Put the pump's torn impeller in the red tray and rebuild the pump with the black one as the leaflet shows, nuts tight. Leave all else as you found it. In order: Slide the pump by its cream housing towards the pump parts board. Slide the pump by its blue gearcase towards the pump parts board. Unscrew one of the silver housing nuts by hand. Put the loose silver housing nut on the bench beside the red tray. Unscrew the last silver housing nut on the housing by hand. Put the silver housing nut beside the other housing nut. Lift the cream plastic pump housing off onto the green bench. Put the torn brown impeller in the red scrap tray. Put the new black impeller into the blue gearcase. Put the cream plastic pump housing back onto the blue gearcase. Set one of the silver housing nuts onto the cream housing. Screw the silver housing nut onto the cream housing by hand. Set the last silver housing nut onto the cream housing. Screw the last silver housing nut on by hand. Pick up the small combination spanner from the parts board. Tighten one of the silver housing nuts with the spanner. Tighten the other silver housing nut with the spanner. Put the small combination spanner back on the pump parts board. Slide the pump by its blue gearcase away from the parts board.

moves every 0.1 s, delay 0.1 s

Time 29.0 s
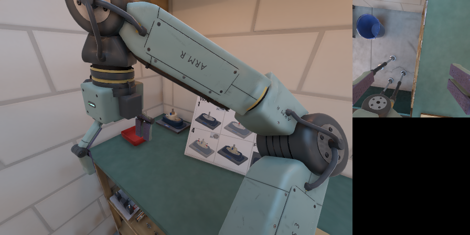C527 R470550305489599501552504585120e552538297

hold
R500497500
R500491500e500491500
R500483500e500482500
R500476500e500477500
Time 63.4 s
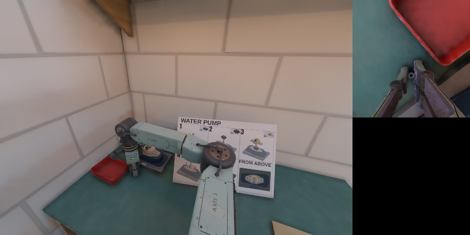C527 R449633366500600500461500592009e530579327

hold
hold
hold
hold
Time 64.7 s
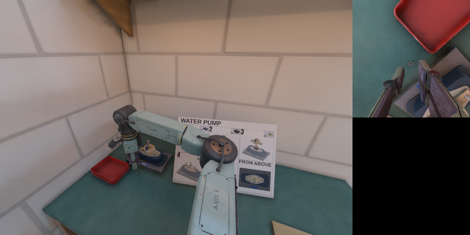C527 R450616367500600500468500595028e529570326

R512459524500541500540
R513472525500543500500
R514483525500543500500
R514492525500543500500
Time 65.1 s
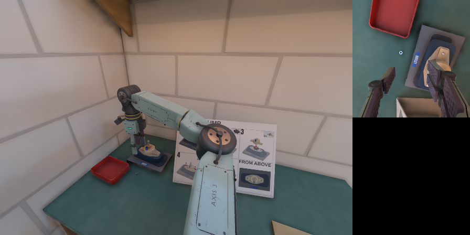C527 R455599378500600500530500595066e525559325

R513497524501542500500
R513500524501543499500
R512502522501538500500
R510505517501529500500
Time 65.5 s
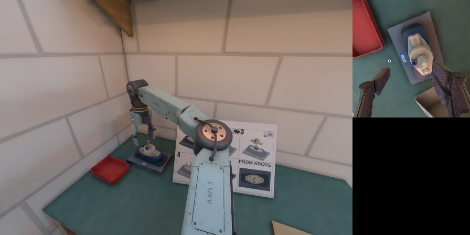C527 R460598387500600500574500567076e523557325

R506506511501518500500
R502504505500508500500
R500501501500502500500
hold
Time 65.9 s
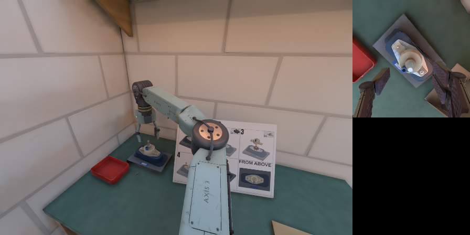C527 R463599392500600500591500542076e521558326

hold
R503507494
R506514488
R507517486
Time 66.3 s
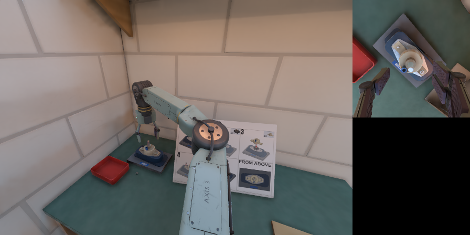C527 R464601390500600500591500542076e525559325

R505517488500499500500
R503519492
R502520497
R500521500
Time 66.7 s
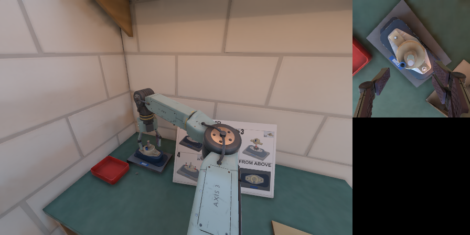C527 R466608386500600500590500543076e530561324

R500520500
R500517500
R502512497
R508506484
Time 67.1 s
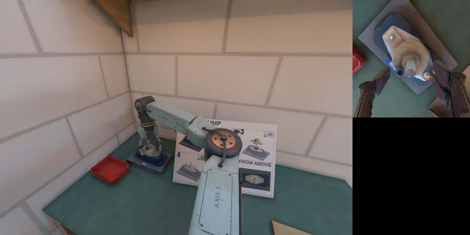C527 R466616386500600500590500543076e531564324

R513502471
R509500475
R500499490
R492500508
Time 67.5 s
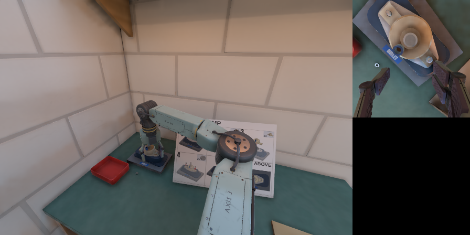C527 R469618378500600501591500543076e539564321

R489500520
R485500527
R486501526
R493500518
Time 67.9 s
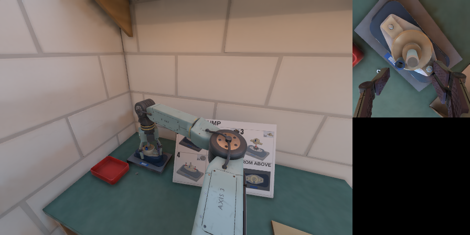C527 R465618385501600499591499542077e530565325

R500500506
R512500481
R519499463e538499483
R513499469
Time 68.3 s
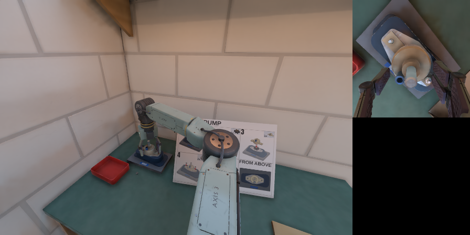C527 R467618383500600500591500542076e537565322

R501500487
R491501508
R488500520
R486500527
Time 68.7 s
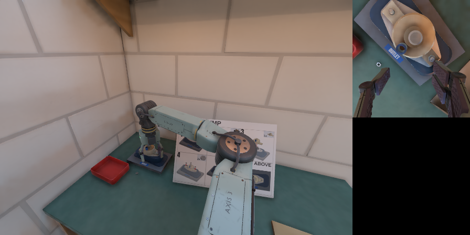C527 R469618378501600500591499542076e538565322

R486500526
R493500518
R500500505
R512500481
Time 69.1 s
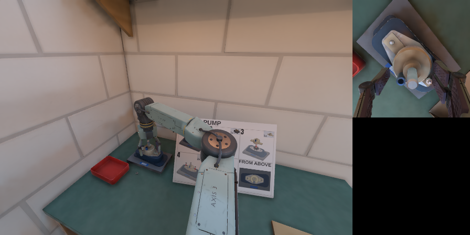C527 R464618388501600499591500542076e529566326

R519499463
R513499468
R501500487
R492501508
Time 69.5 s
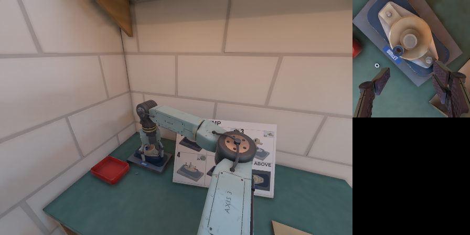C527 R469617377500600501590500543076e539565321

R489500520
R486500528
R486500527
R493500518
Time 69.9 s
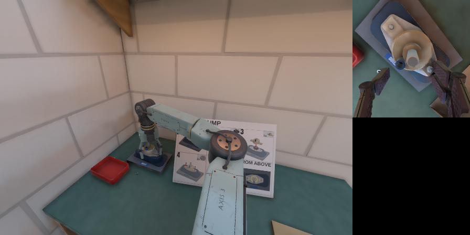C527 R466617384500600500591500542076e533565324

R500500504
R512500481
R519500463
R513499469
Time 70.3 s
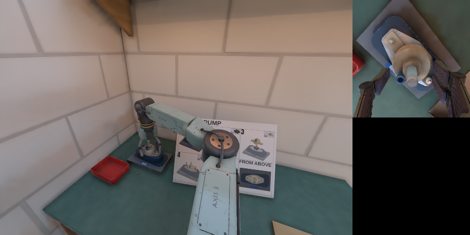C527 R466618385500600500591500542076e532565324

R501500487
R492501507
R489501520
R486500528
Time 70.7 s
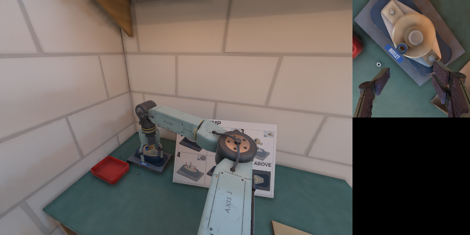C527 R468617379501600500591499542076e536565323

R486500527
R493500518
R500499505
R511500481
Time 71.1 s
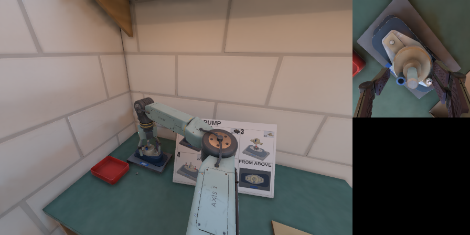C527 R464618388500600499591500542076e529565326

R519500463
R513499469
R501499487
R492501507
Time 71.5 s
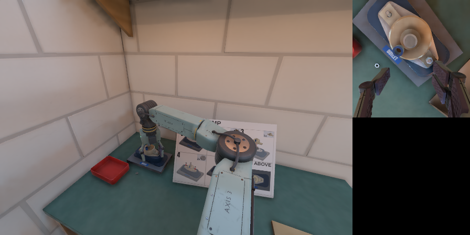C527 R469617378500600501591500542076e539564321

R489501520
R486500528
R486501527
R493500518
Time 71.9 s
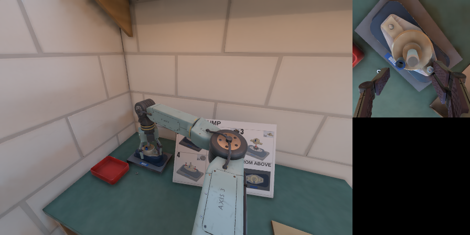C527 R466617384500600500591500542076e533565324

R498500509
R502500503
hold
hold
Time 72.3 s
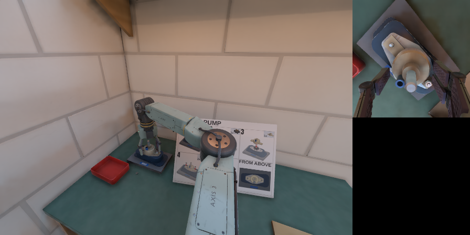C527 R465618389500600500591500542076e529565326

hold
R510499478
R518499460
R514499466
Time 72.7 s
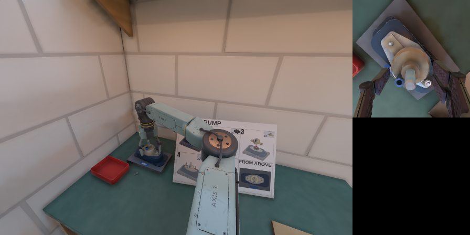C527 R467618383500600500590500543076e537564322

R501500487
R492502508
R489501520
R486500526
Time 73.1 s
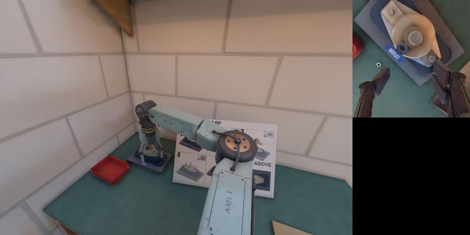C527 R468617380500600500591500542076e535564323

R486500526
R493500518
R500500505
R512499481
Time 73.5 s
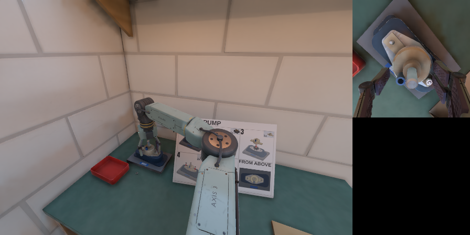C527 R464618388500600500591500542076e529565325

R519499463e538499483
R513499468
R501500487
R494501504
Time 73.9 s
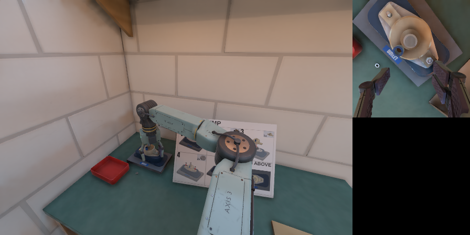C527 R469617377500600501590500543076e539565321

R493500513
R491500518
R490501518
R490500517
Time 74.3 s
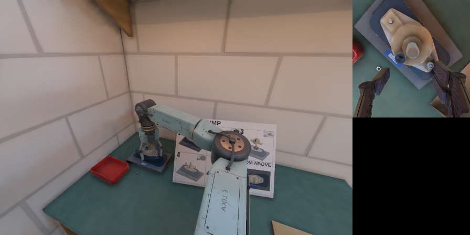C527 R467617382500600500591500542076e533565324

R491500516
R495499512
R499500506
R502500502
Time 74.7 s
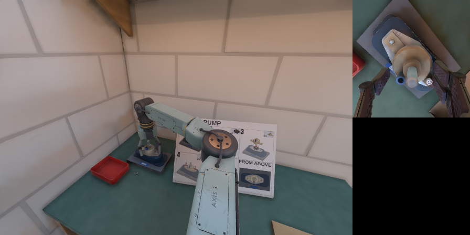C527 R464617388500600500591500542076e529566326

R502500501
hold
hold
R510500480
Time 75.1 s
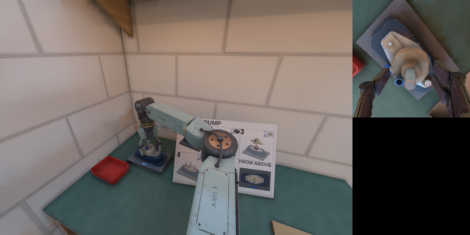C527 R465617388500600500590500543076e529566325

R517500462
R513499467
R502499486
R495501502
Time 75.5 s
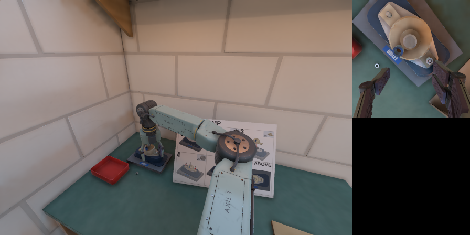C527 R469617378500600501591500542076e539565321

R494501508
R494500511
R494500511
R498500508
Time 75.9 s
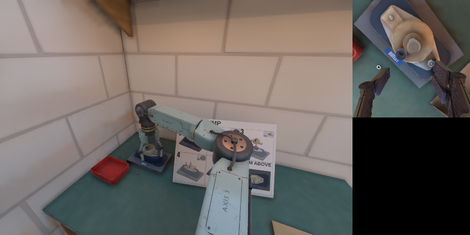C527 R467617380500600500591500542076e535565323

R501500505
R500500508
R496500513
R496500510
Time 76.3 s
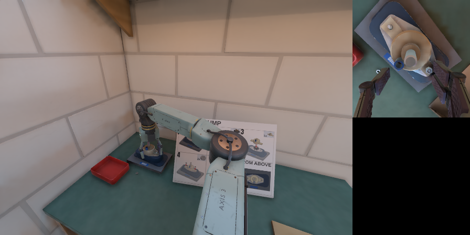C527 R467617384500600500590500543076e533565324

R498500504
hold
hold
R509497496
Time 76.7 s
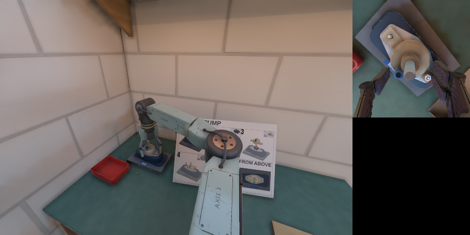C527 R466617386500600500590500543076e532565324

R518494494500500500460
R521495498500500500460
R518499503500500500460
R510501504500500500460
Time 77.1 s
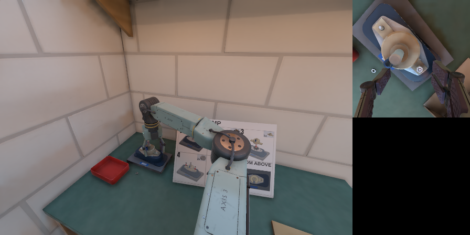C527 R472616385500600500590500543067e537564322

R503500502500500500460
R500500500500500500462
R500500500
hold
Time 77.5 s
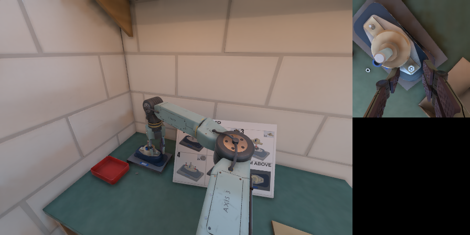C527 R474616385500600500590500543037e538565322

hold
R500500500500499500500
R500500500500499500490
hold
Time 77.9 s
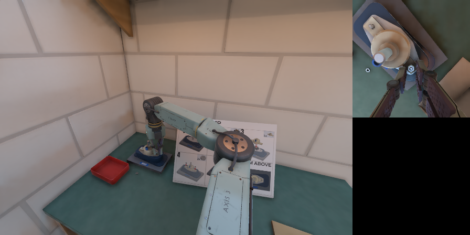C527 R474616385500600500590500543016e538565322

hold
hold
hold
R500500500500500500496
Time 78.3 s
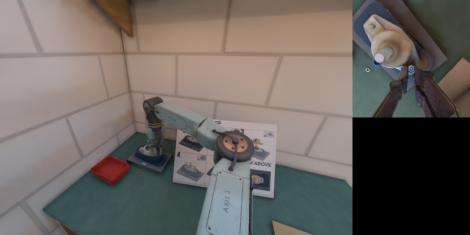C527 R474616385500600500590500543009e538565322

hold
hold
R500499500
R500498500
R500497500
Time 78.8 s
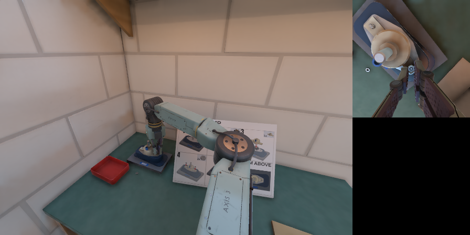C527 R474616385500600500590500543009e538565322

R500497500
R500497500
hold
hold
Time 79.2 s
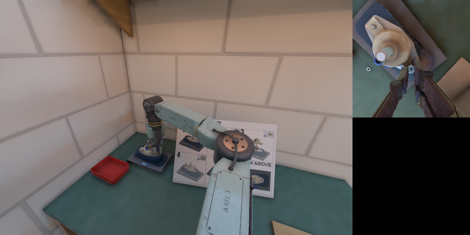C527 R474614385500600500590500543009e538564321

hold
R500492500
R500484500
R499478500
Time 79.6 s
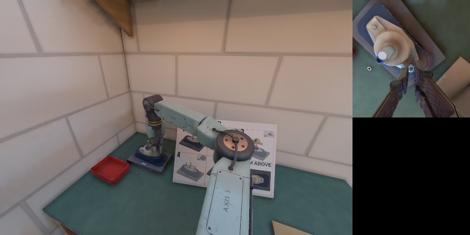C527 R474612385500600500590500543009e537563321

R499479499
R498486493
R496495485
R493509473
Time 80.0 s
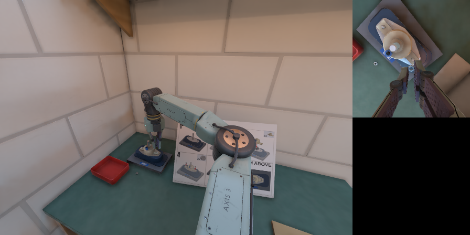C527 R474605384500600501590500543009e536560321

R489521463
R487532457
R487535458
R490537464
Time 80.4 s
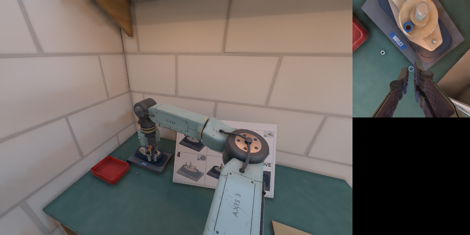C527 R468617366500600501590499543009e544562317

R493535474
R496530486
R498524495
R500516500
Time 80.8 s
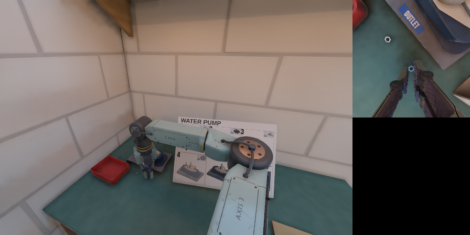C527 R467628359500600500590500543009e547566317

R500512500
hold
R500502500
hold
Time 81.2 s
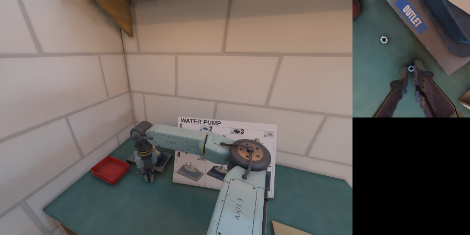C527 R466633359500600500590500543009e547569317

hold
R500500500500500500513
hold
hold
hold
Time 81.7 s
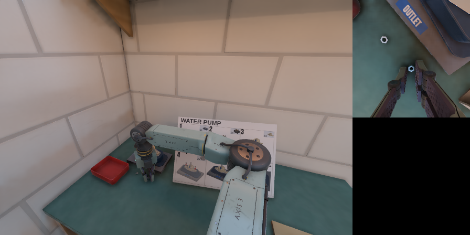C527 R466633359500600500590500543018e547569317

hold
hold
R500493501
R500481500
R500469504501500501540e500489497
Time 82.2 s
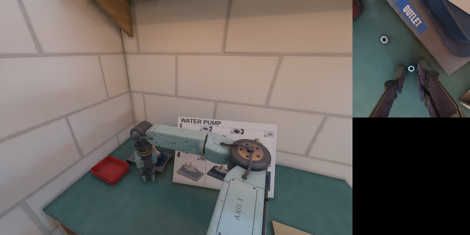C527 R466631359500600500590500543022e547567317

R500462509504500502540e500487496
R498458522510500505540
R496455537518499508540
R495455548524499511540
